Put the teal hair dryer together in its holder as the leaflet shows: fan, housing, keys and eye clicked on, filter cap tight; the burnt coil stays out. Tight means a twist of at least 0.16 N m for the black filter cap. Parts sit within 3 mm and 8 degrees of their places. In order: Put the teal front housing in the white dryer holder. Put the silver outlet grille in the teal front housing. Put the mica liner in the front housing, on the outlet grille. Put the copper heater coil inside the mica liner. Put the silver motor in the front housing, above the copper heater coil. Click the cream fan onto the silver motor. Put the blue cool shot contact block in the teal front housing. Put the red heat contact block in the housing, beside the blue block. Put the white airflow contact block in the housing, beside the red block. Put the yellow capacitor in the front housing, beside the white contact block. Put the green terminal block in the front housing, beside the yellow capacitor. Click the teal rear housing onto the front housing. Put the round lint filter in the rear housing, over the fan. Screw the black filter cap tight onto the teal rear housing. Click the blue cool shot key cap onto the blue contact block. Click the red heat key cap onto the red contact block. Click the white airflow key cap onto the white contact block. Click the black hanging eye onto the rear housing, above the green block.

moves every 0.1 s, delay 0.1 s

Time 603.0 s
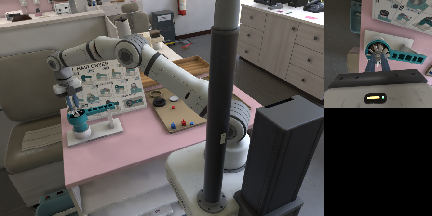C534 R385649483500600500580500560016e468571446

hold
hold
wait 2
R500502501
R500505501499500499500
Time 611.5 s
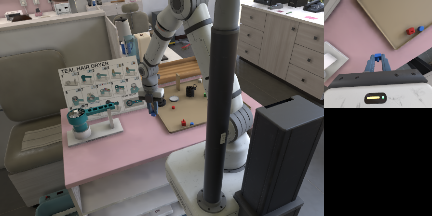C534 R473664489501600500596500471019e514534445

R447479503500519500500
R447480502500518501500
R447480502500519501500
R448480502500519500500
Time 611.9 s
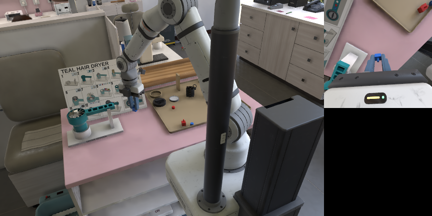C534 R451655489501600500585499447019e506537444

R448479502500519500500
R447480502500518500500
R447480502500518501500
R447482503501519501500
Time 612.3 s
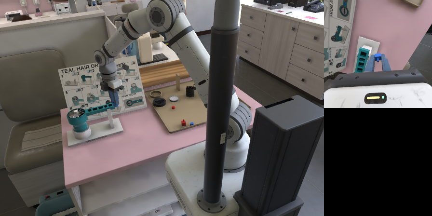C534 R427646489501600500565499424019e494544445

R447487503501519500500
R448494502500518500500
R458508502500514500500
R471517501500510501500
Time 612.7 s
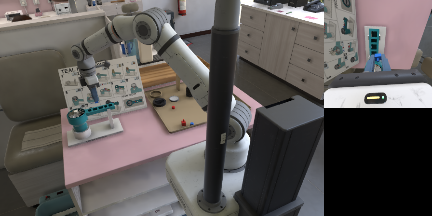C534 R405642489501600500543499410019e481556447

R486518501500506501500
R495512500
R500509500
R501508499
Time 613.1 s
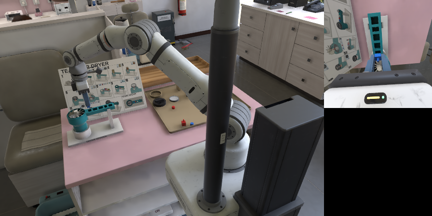C534 R400648489500600499536499407019e478560448

hold
R500502500
hold
hold
hold
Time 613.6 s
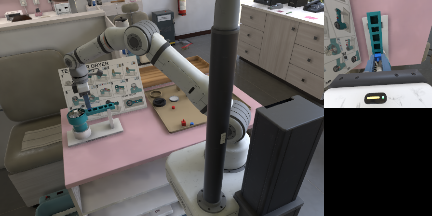C534 R400650489500600499536499407019e477560448

R500503500
R500507500
R500510500
R500510500
R501509500500500501500
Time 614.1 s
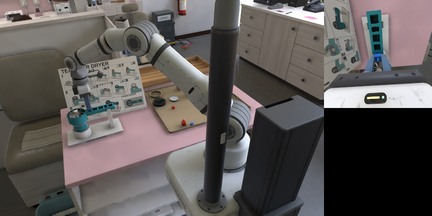C534 R400652489500600499536499407019e476561448

R500508500
R500504500
hold
hold
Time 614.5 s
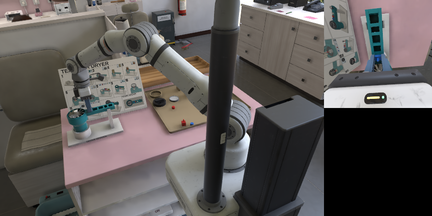C534 R400655489499600499536500407019e476562449

R500500499500500500510
hold
hold
R500500500
hold
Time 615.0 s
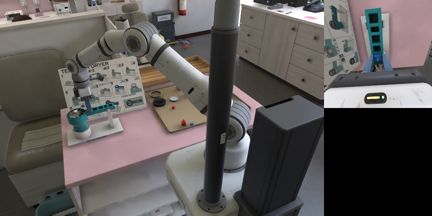C534 R400655489499600499536500407029e476562449

hold
R500495500
R500487500
R507476500
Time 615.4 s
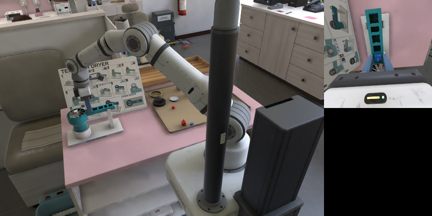C534 R400653489499600499536500407029e477561448

R518469500500501500500
R533475500500502500500
R546492500500503499500
R553507501500504499505
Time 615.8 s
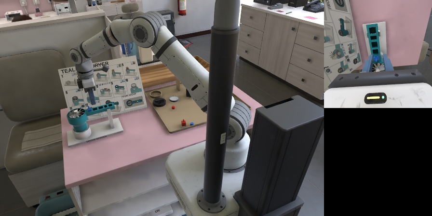C534 R412645490499600500534500406029e486551446

R555513501500504500500
R556514500500503500500
R556514500500503499500
R555515500500503499500
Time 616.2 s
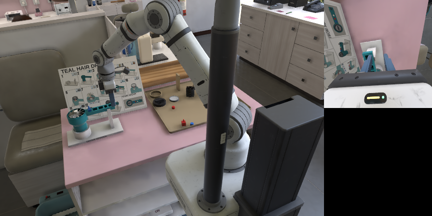C534 R435651491499600500529500404034e498542446

R555515500500504499500
R555515500500504500500
R555514500500504500500
R555515500500503499500
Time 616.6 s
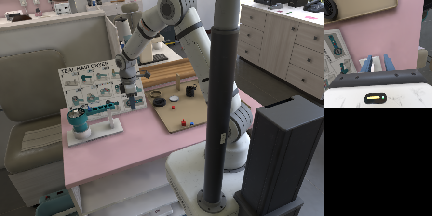C534 R457657492499600500524500403034e509536445

R555515500500503499500
R555515500500503499500
R555514501500504500500
R555515500500504500500
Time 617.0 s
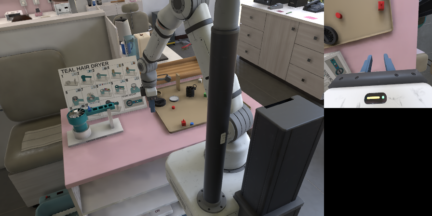C534 R477662493500600500520500402034e516534446

R555515500500503499500
R553514500500503499500
R551514501500503499500
R544513500500503500500
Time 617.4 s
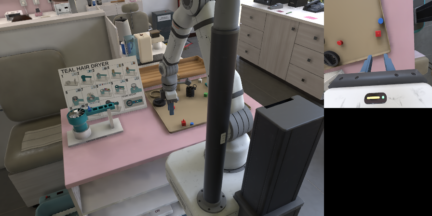C534 R500669494500600500515500401034e524533449

R533511500
R521509500
R510508500
R504506500
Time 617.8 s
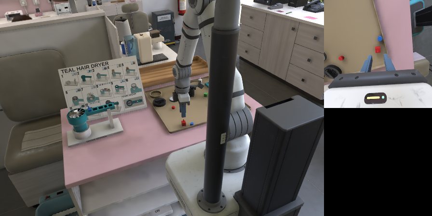C534 R512674495499600500513500401034e529533454

hold
hold
hold
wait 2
R500507500
